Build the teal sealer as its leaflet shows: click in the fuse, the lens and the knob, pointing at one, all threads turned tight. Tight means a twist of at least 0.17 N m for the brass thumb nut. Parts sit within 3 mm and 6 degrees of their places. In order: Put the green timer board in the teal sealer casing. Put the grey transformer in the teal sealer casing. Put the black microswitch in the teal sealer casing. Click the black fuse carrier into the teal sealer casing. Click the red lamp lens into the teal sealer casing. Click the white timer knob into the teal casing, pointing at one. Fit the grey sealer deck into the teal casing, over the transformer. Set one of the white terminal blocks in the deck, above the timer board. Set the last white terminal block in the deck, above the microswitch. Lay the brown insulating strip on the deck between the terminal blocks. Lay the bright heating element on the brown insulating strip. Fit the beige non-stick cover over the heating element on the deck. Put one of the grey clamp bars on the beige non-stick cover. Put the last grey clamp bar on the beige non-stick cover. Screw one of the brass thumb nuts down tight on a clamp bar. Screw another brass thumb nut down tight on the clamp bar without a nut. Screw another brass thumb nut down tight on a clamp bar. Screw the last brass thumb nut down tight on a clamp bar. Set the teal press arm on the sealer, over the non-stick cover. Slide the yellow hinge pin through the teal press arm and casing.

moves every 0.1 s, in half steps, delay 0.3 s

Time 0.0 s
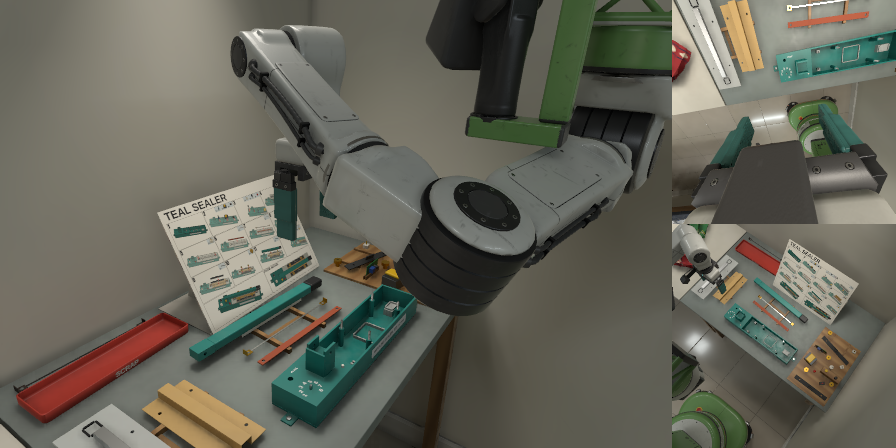C522 R493567401500600500554500584094e530543336

hold
B502499500
B509496500
B517493500
B524490500
B530487500
B534485500
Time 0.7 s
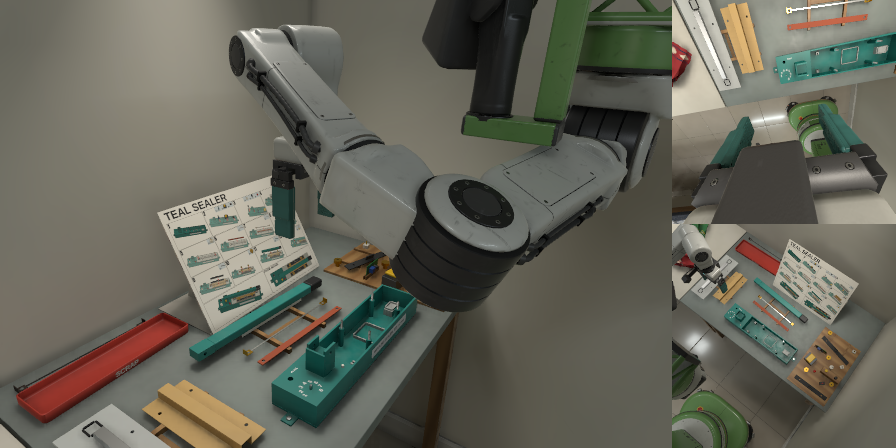C522 R492567403500600500554500584094e529543337

B535485500
B533486500
B529488500
B523490500
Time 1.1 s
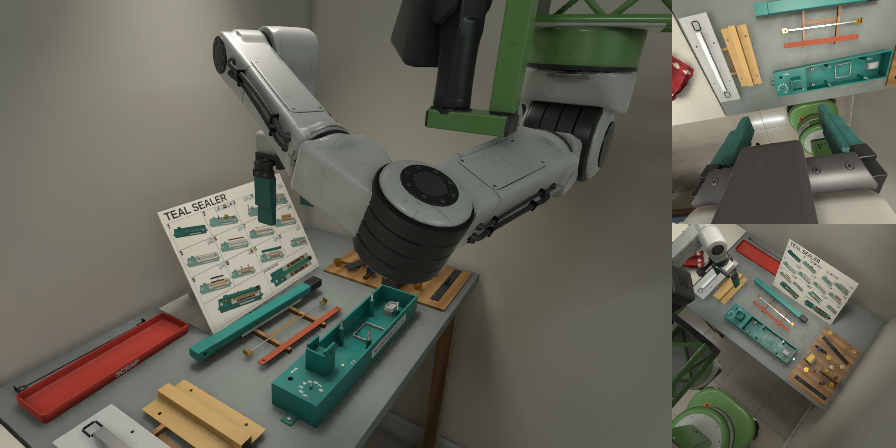C522 R483567416500600500554500584094e521543349

B516493500
B508497500
hold
hold
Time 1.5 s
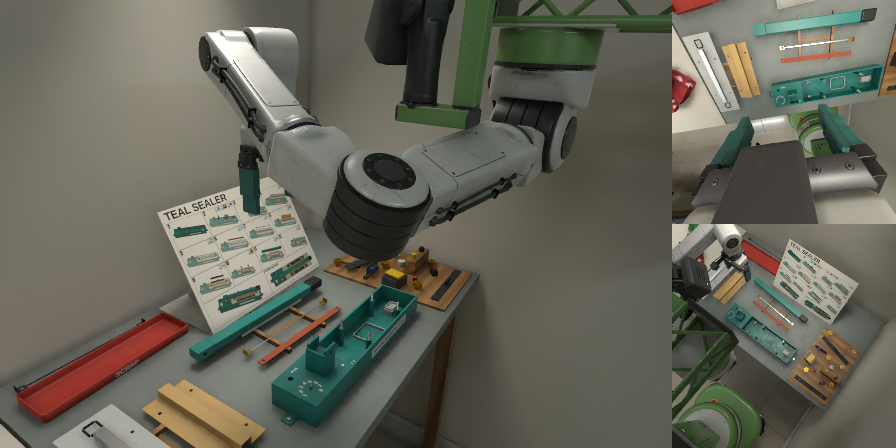C522 R476567426500600500554500584094e513543360

hold
hold
hold
R508500508
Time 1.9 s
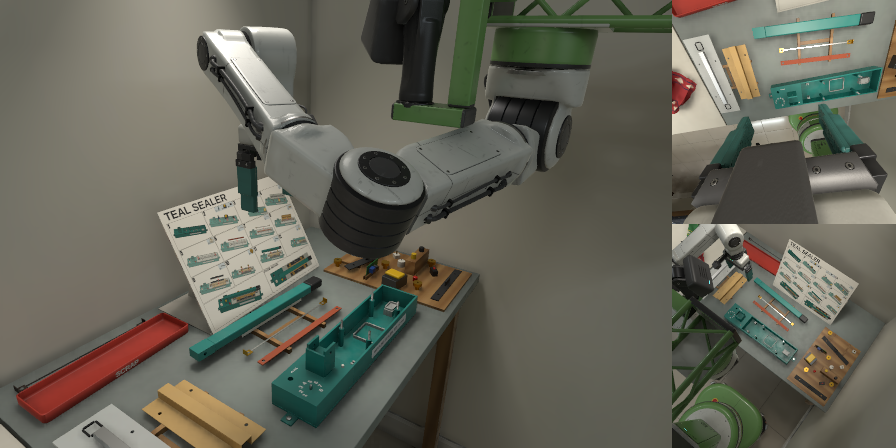C522 R476567427500600500554500584094e512543361

R519502521
R536504540498500498500
R549508557496500496500e472498530
R560510572496500496500e463498544
R566510578498500496500e461502550
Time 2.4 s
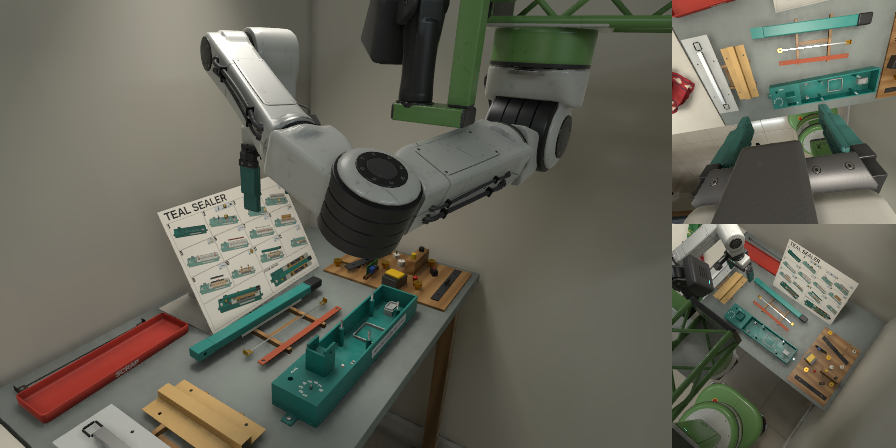C522 R477567429500600500554500584094e511543362

R569510582498500494500e456502562
R569510582498500494500e456500568
R569510582496500494500
R569510580
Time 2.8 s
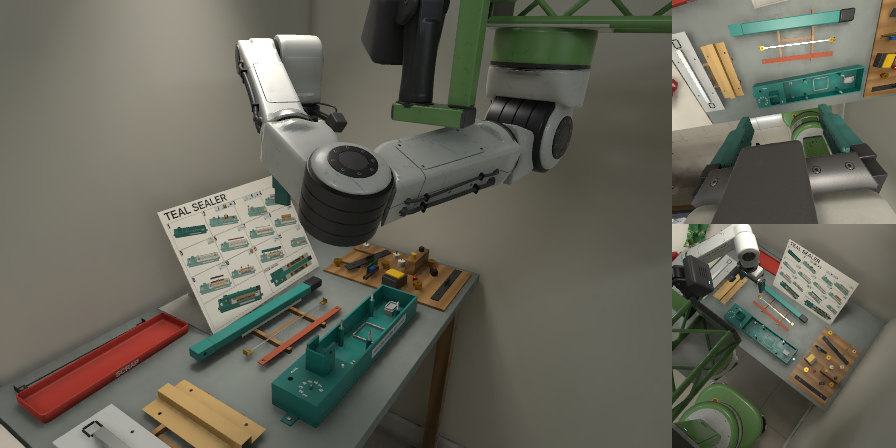C522 R489569443503600498554501584094e504543371

R569512582498500494500
R569510582498500494500
R569510582496500494500e466484596
R569510580e472470595
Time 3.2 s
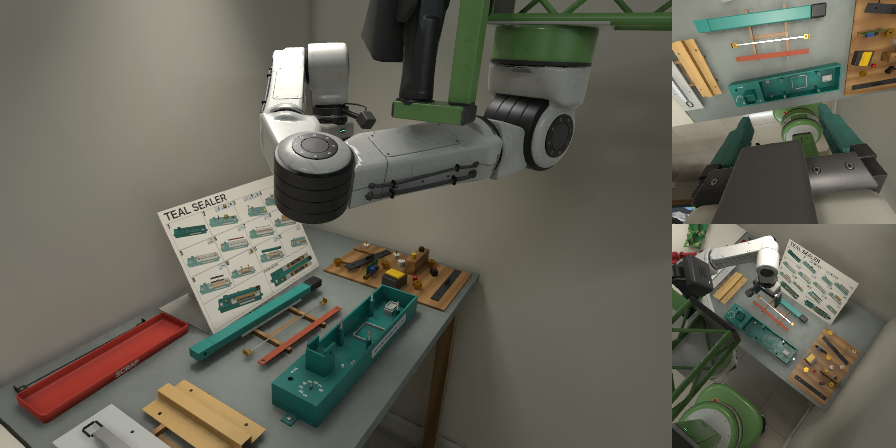C522 R504571461506600495553501585094e494543387

R569510580498500496500
R569508582498502494500
R569510582498500494500
R569510582498500494500
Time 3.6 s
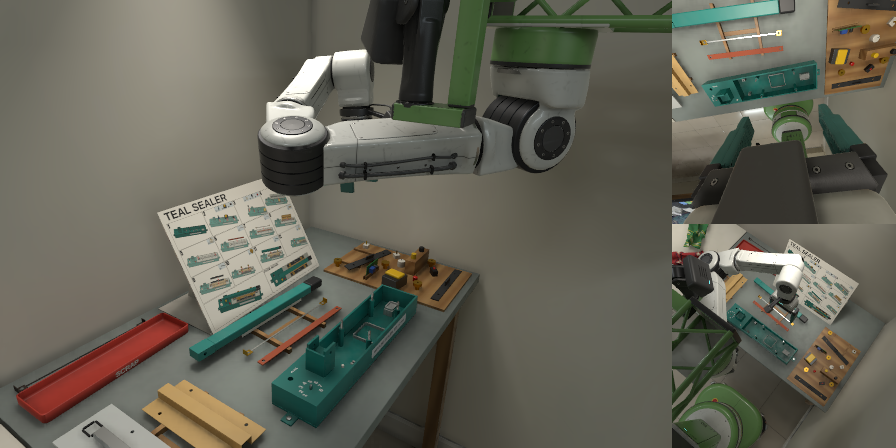C522 R518574478510599493553501585094e487540408

R567510582498500494500
R567510582498500496500
R569510580498500496500
R569510580498500496500
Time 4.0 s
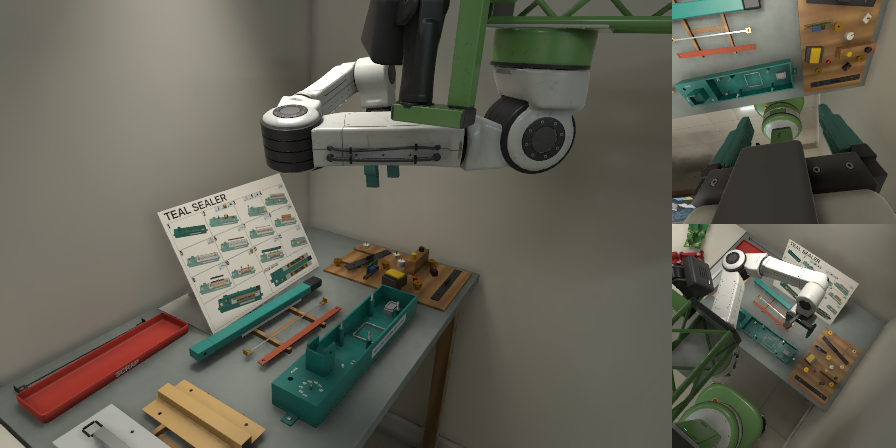C522 R533576496514599491554500584094e485540432

R568510578498500494500
R564510574498500496500
R554508563498500496500
R543506551
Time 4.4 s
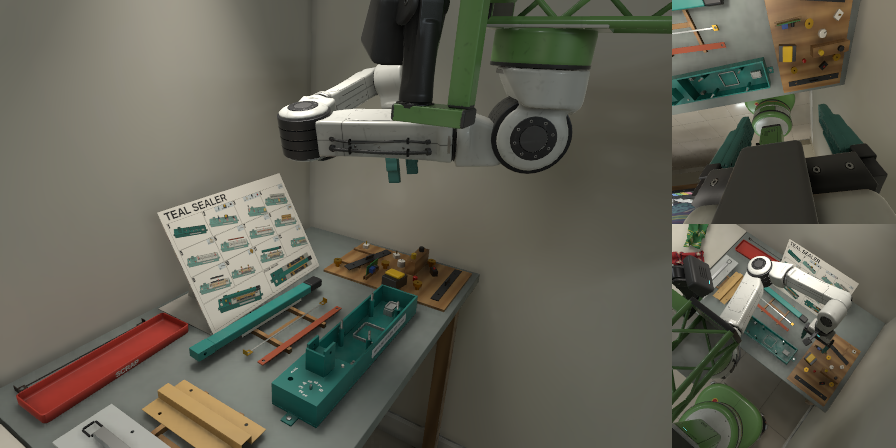C522 R547578513517598489554500584094e490541456

R528502534500500498500
R517502521
hold
R502500502
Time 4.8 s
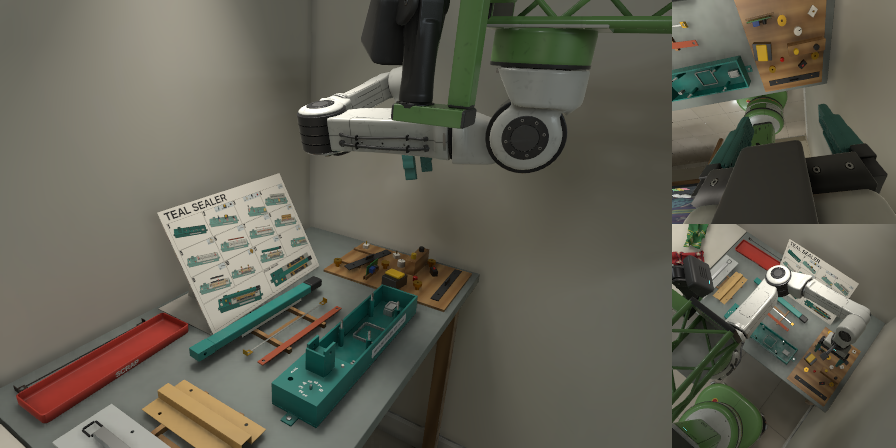C522 R559580527520597487554501584094e497542472

hold
Re487404485
hold
hold
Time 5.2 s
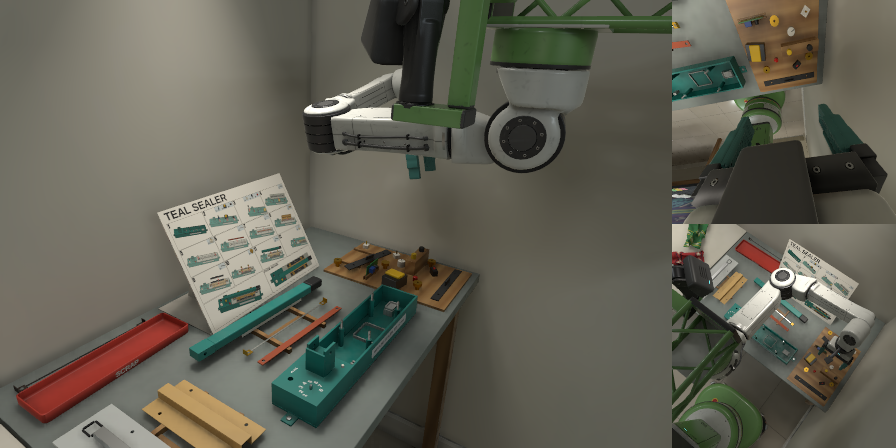C522 R561581530520597487554500584094e499542475

hold
hold
hold
hold
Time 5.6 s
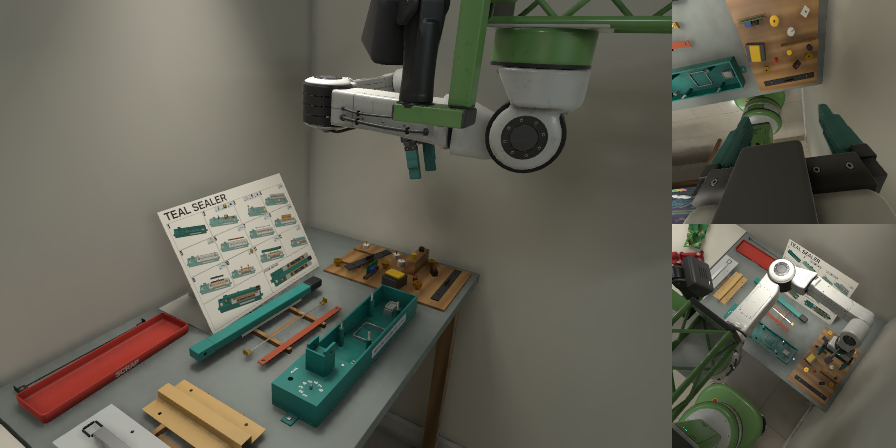C522 R561581530520597487554500584094e498530473

R500488500
R498474500500504500460
R490464499502516502460
R478464501504532504460
R468476500504550506500e502476500
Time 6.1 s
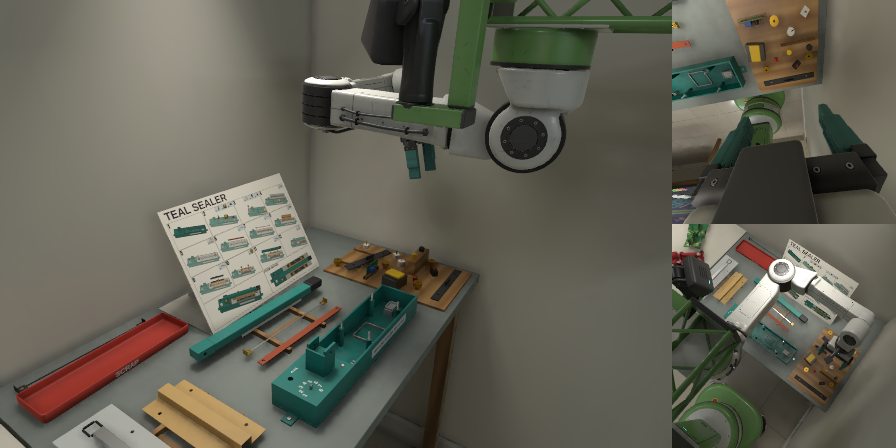C522 R561580530520597487554500584094e498530473

R460492500506560506460e500484498
R458498502508564506460e496494494
R456500503510564505460e495496490
R456500503510564505463e491496483
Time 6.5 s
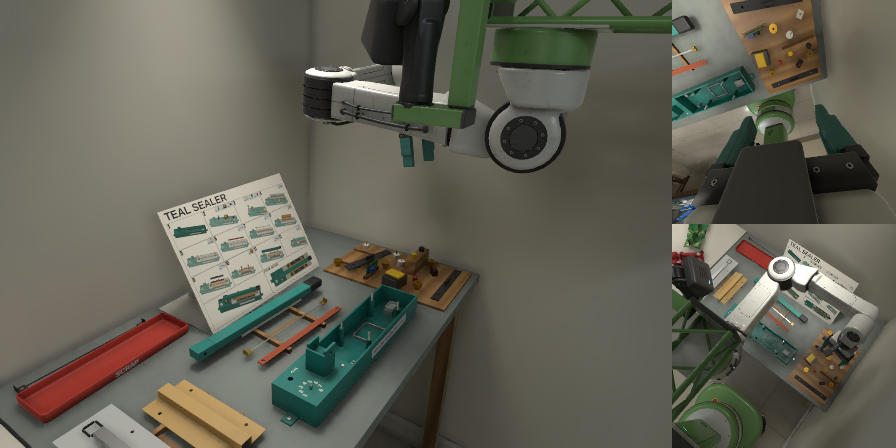C522 R557573530515598486571500570081e498526473

R458498504510564505500e491496483
R460500504510566503500e491500483
R460502504510566501500e486504473
R458508504510564501500e486510473
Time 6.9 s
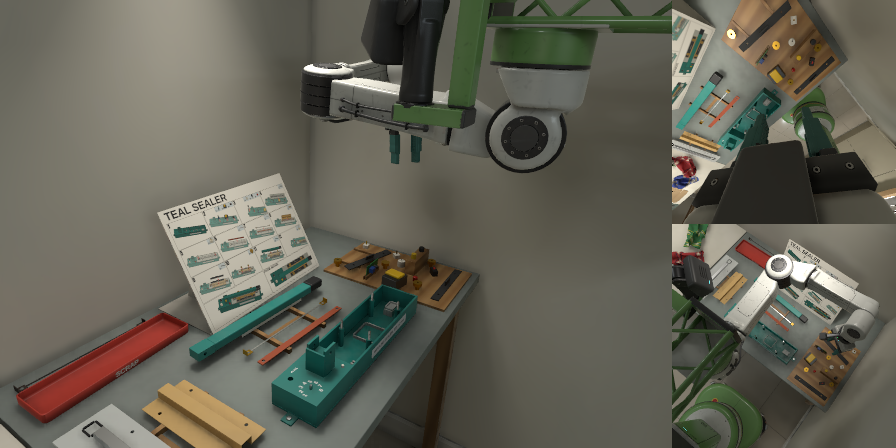C522 R547573530505599487595499530045e497524471

R462518504510562499500e486520473
R466550504508556498500e486534473
R472582502506548498500e486552473
R480600501504534498500e491560479
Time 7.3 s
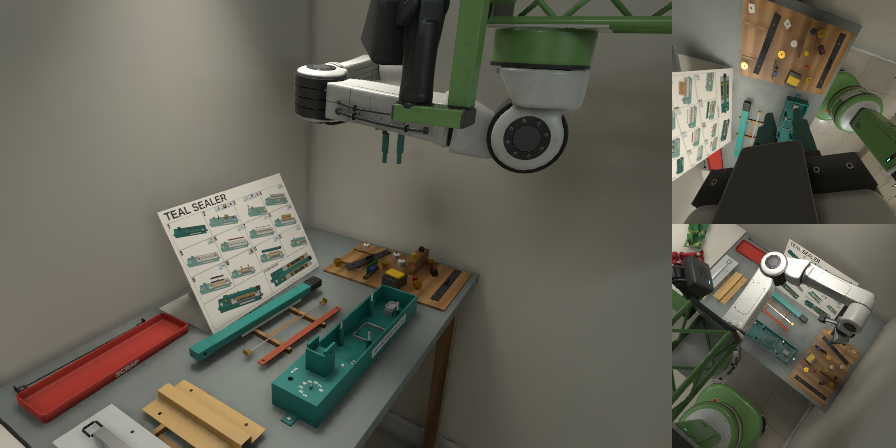C522 R539574531499600494598500483026e494526466

R490604501504520498500e495560484
R496608500e499560488
R498606500500504500500e504562494
R498606500500502500500e506556496
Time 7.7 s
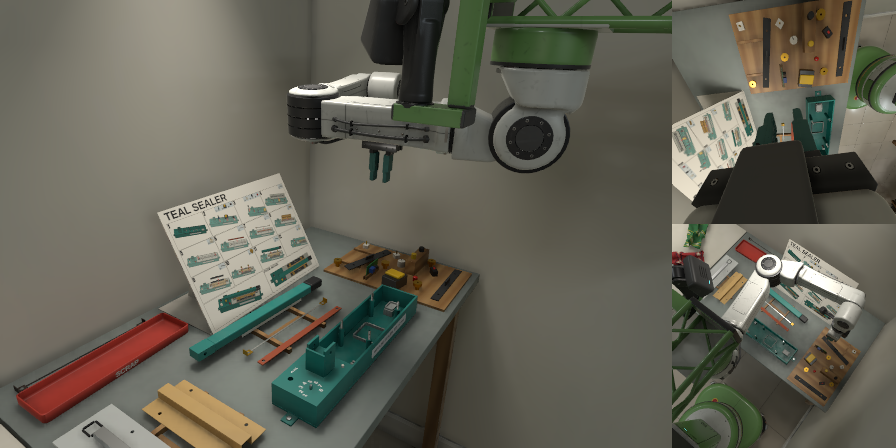C522 R533589532500600499587500450026e492535461

R500606500
R500602500
R502596500
R500584500
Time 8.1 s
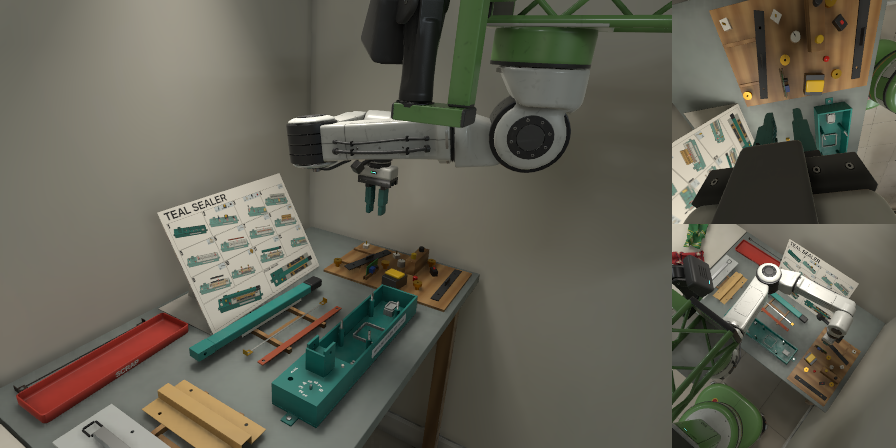C522 R532612532500600500584500446026e492548460

R500566500e510532501
R500542500e506516500
R500526500
R500512500
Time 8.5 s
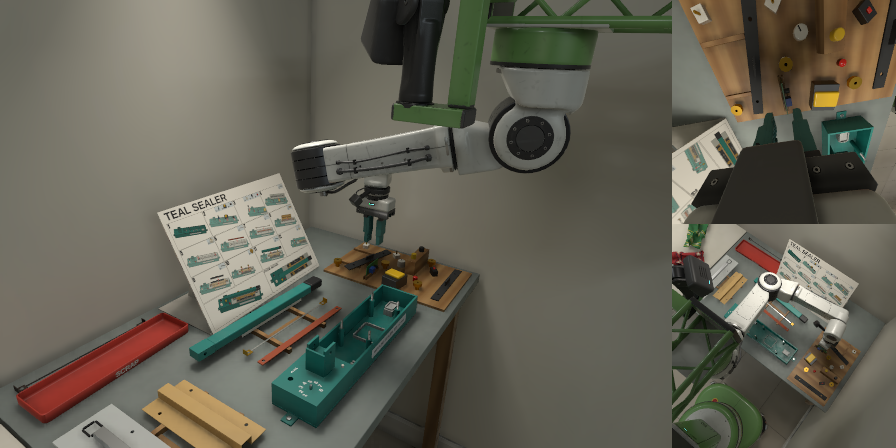C522 R532633532500600500584500446026e495560459

hold
hold
hold
hold
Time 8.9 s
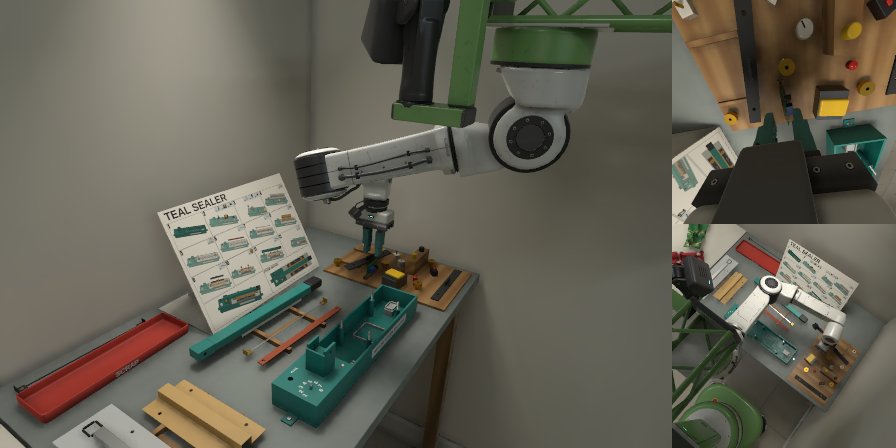C522 R532640532500600500584500446026e496563459

hold
R500510498500500500490
R500520498
R502532498
R502536500
R500530500
R500520500500500500484
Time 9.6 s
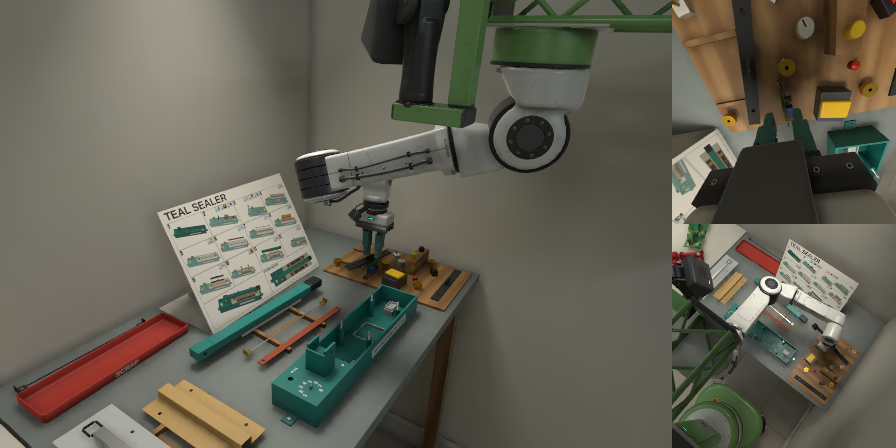C522 R532642532500600500584500446026e497564459

R500510500
hold
hold
hold
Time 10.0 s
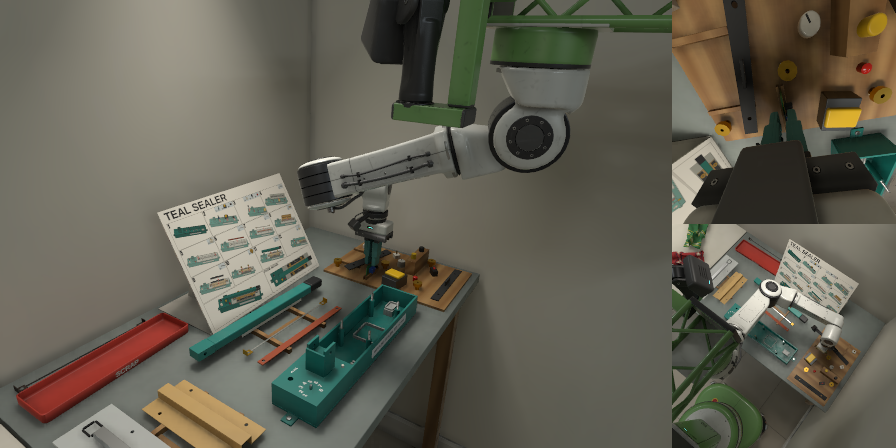C522 R532648532500600500584500446007e498568459

R500486500
R500470500
R500442500e486466499
R500418498e480452497
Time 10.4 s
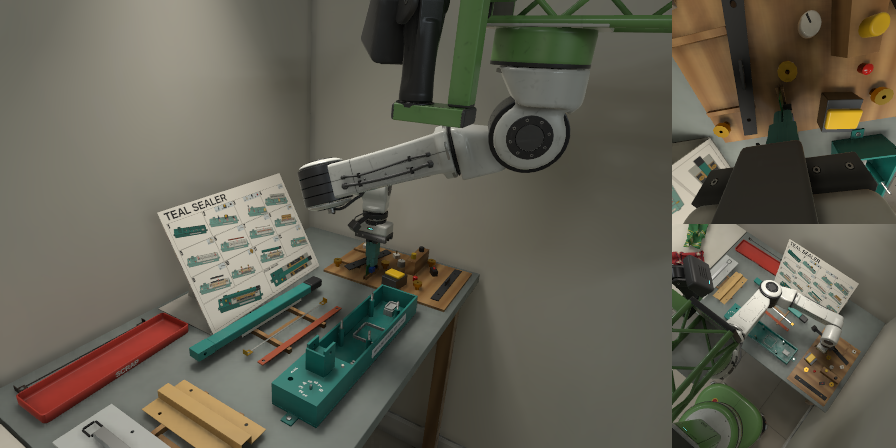C522 R532648532500600500584500446001e498568459

R497402486500494500500e477448487
R494406470500486500500e474450470
R487436445500474500500e475472448
R484470427500466500500e476492428
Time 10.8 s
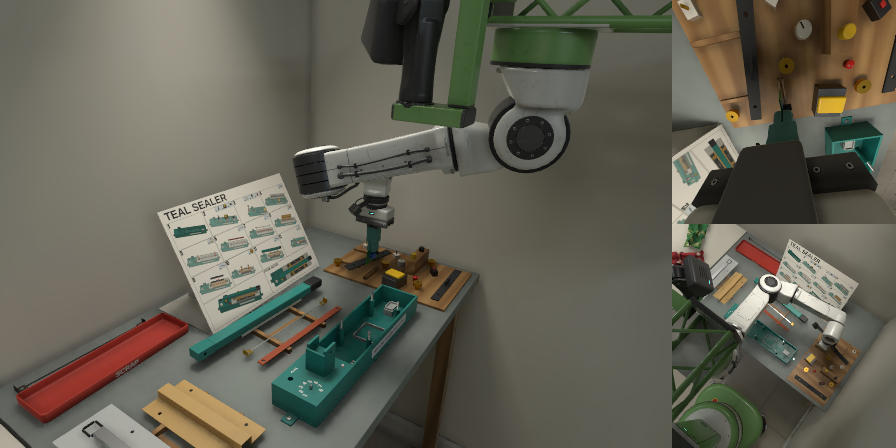C522 R532635531500600500584500446001e496562459

R481492417500462500500e481506417
R479498415498462500500e485506415
R479500415498462500500e489506413
R479500417500462500500e493504409
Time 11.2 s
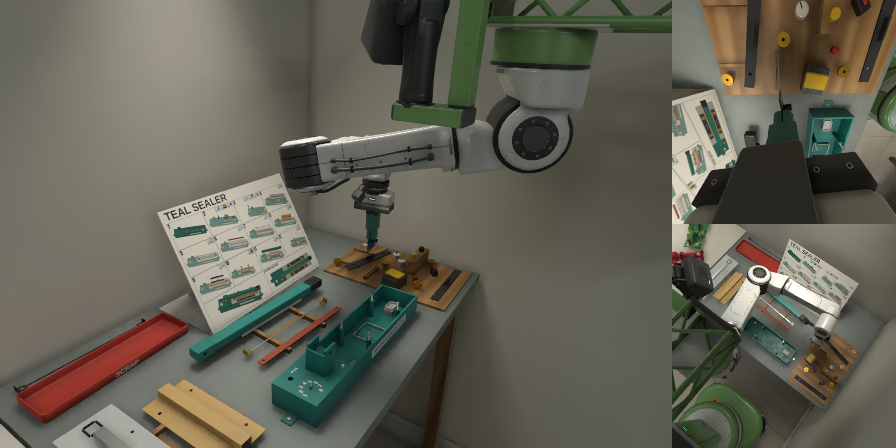C522 R529623519500600501593501465001e490555449

R481500417500460500500e497504408
R481500417498460500500e501504406
R479500417498462498500e510506404
R479500417500462500500e514500401
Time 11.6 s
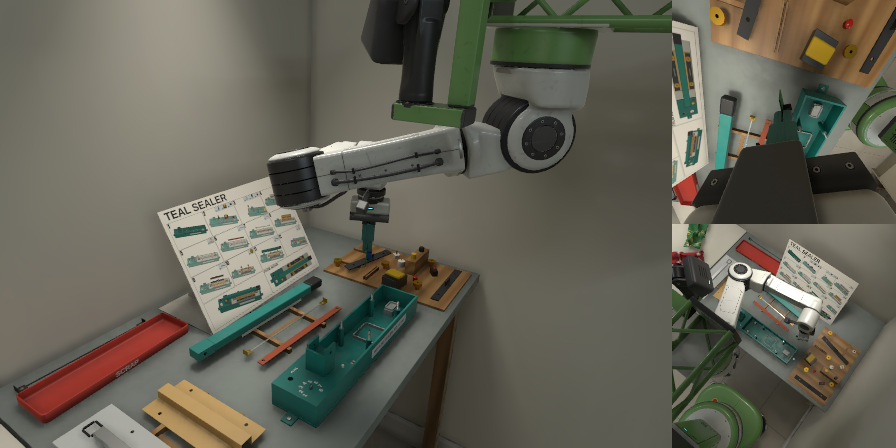C522 R525623501499600501600501492001e488556429

R479500417500462500500
R481500417498462500500
R481500415498462500500
R479500417500462500500
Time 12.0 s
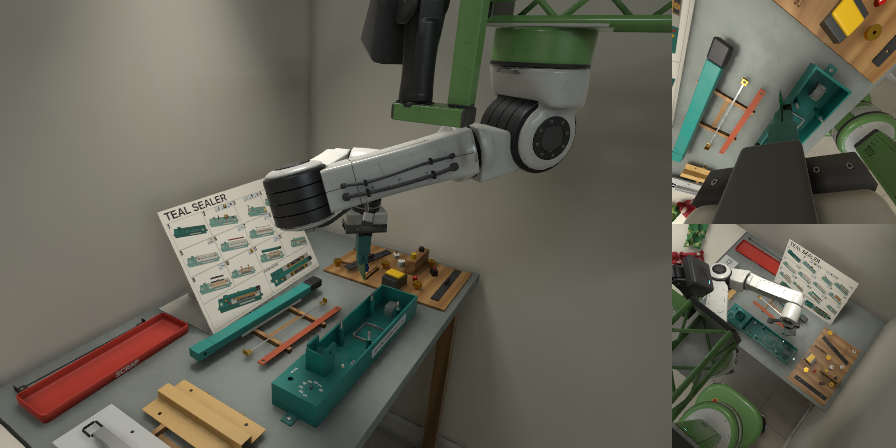C522 R520623483499600501598500521001e490557409

R479498417500462500500
R479498417500462500500e550484405
R479500417498462500500
R481500417498462500500
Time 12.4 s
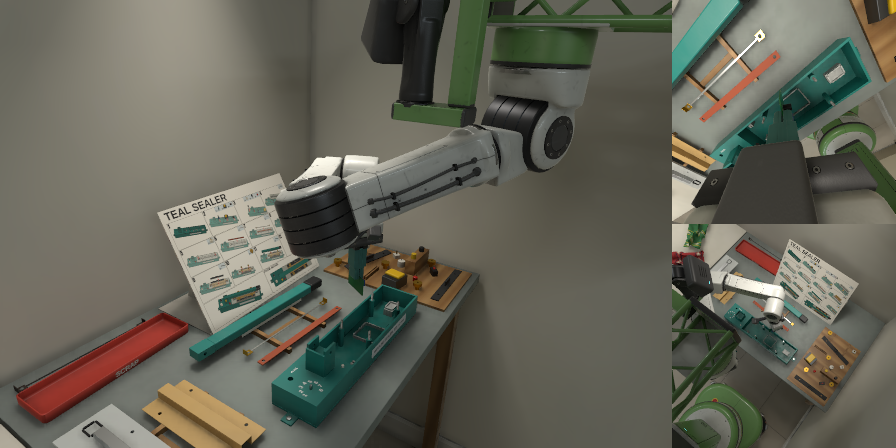C522 R516623465500600501588500548001e497557387

R481500417500460500500
R481506419500462500500
R482534431500468500500
R487562449500476500500
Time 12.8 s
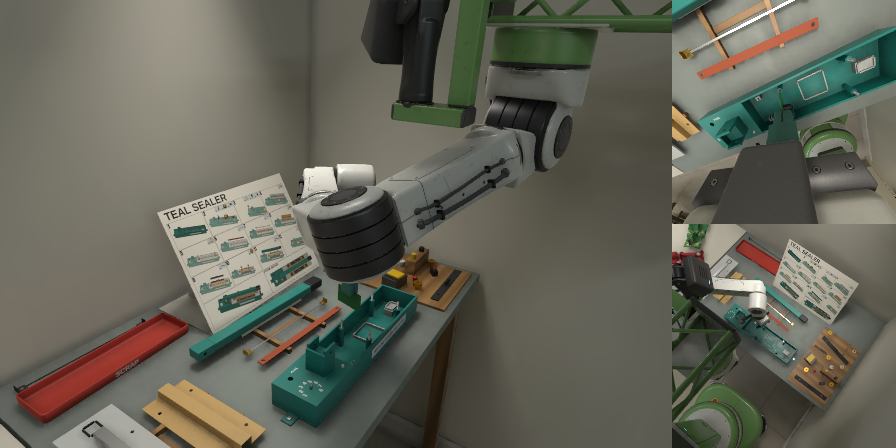C522 R512623447500600500571500571001e509555367

R494572472
R499566490498496500500
R500548500
R500530500
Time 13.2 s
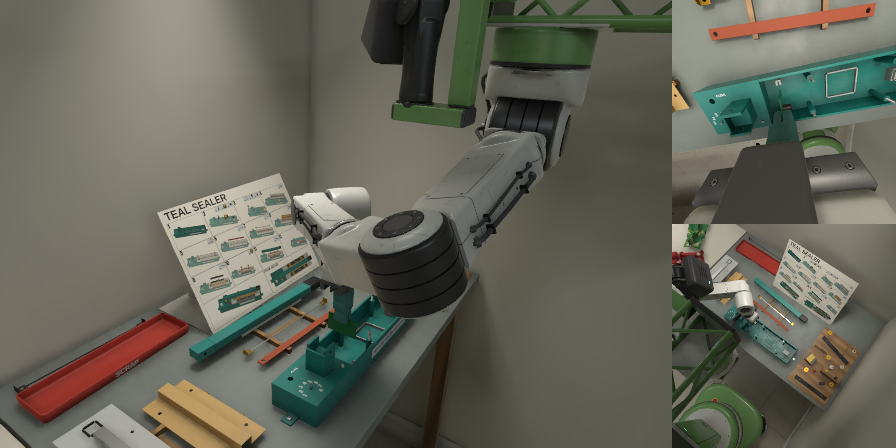C522 R509632434500600500554500584001e524557354

R500512500
hold
hold
R500500500
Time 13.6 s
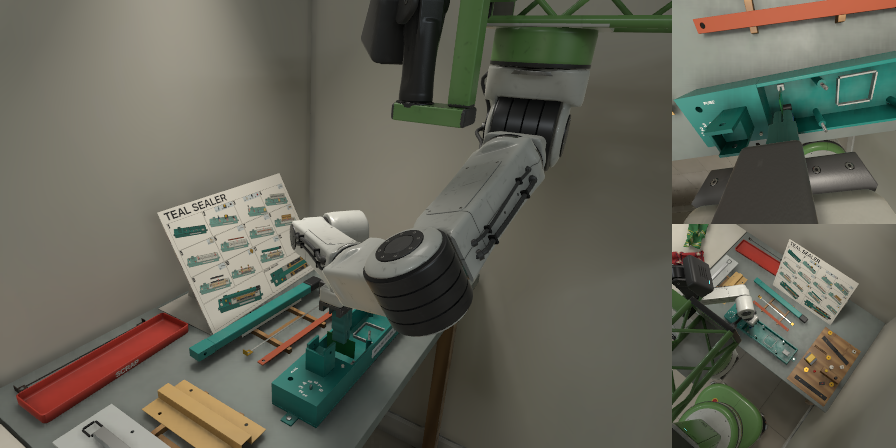C522 R508642433500600500554500584001e526563355

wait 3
R500504500
R500508500500500498500
R500508500
R500508500e496498502
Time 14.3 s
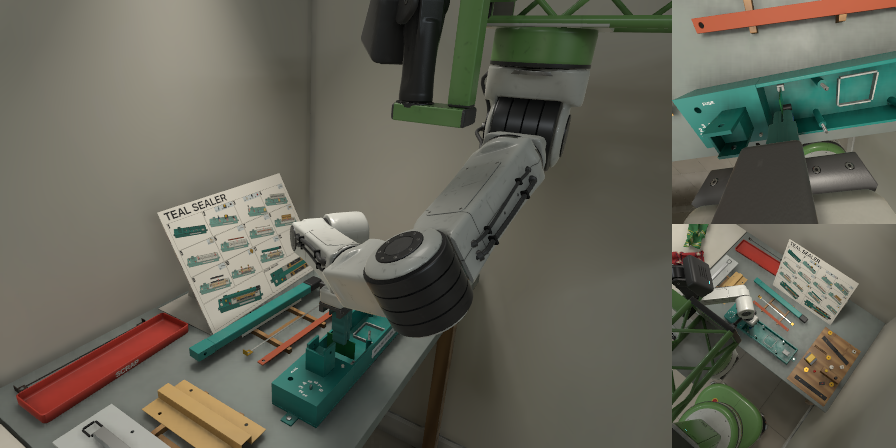C522 R509642433500600500554500584001e526563355

R500508500
R500508498
hold
hold
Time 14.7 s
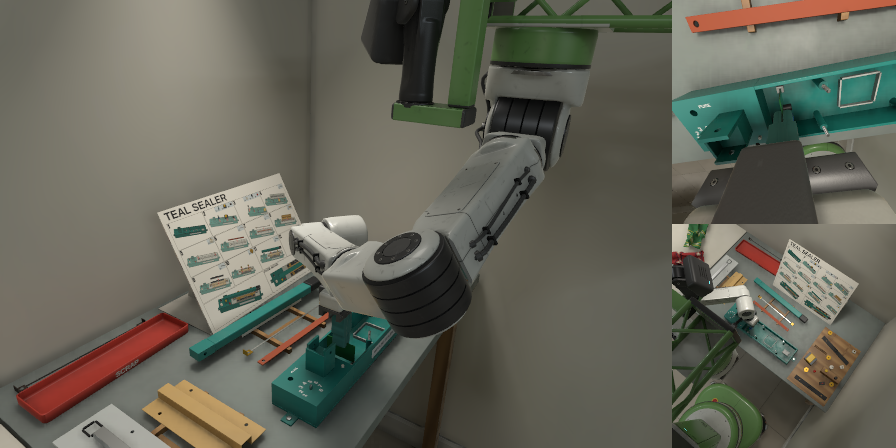C522 R508644433501600500554500584001e525564355

hold
R500508500
R500518500
R500522500
R500520500
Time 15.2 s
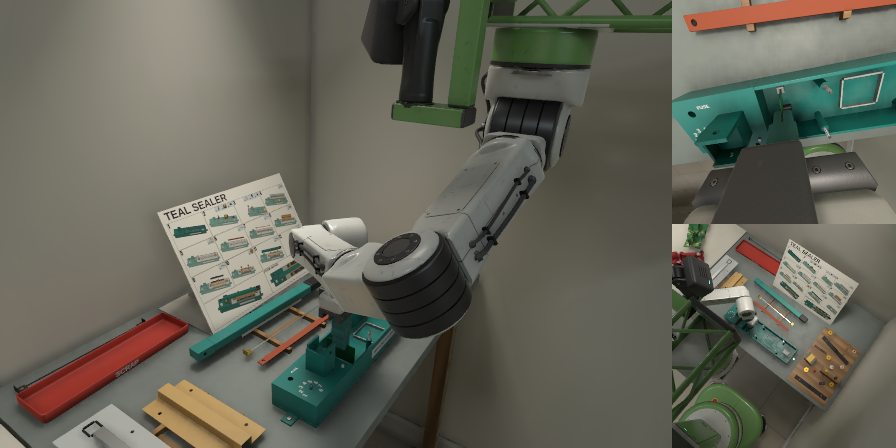C522 R509645433501600500554500584001e526564356

hold
hold
hold
R500500500500500500513
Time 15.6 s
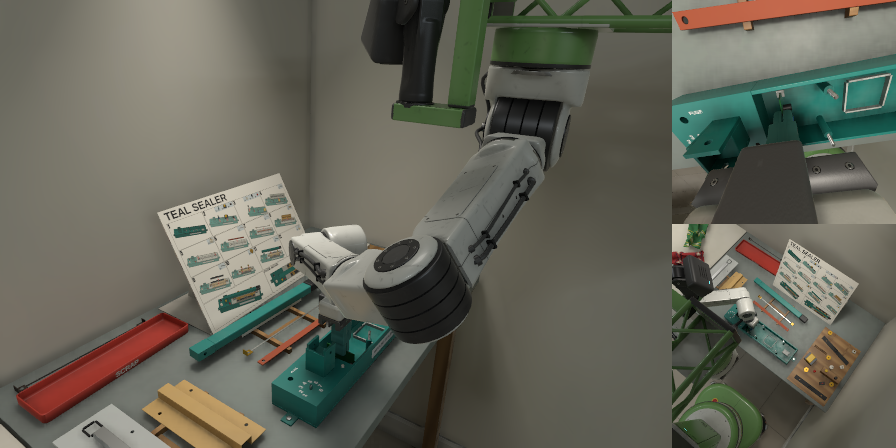C522 R509649433501600500554500584001e526566356

hold
hold
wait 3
R502500500
hold
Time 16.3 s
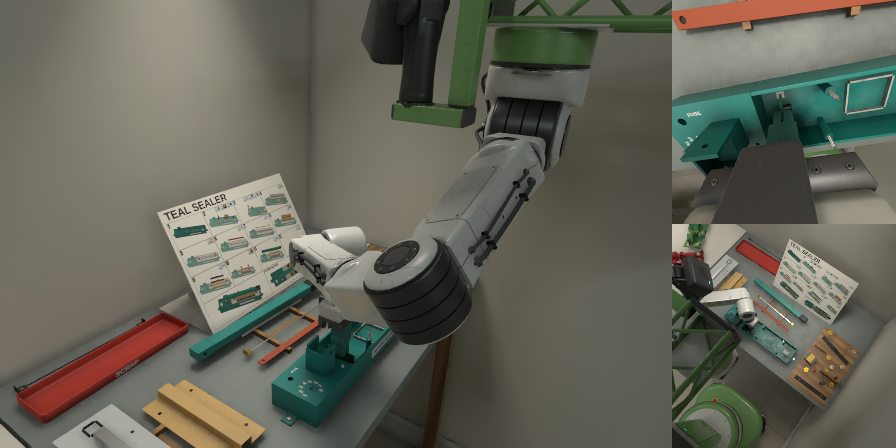C522 R508649433501600500554500584005e526566356

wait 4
R500498502
hold
hold
R500500500
hold
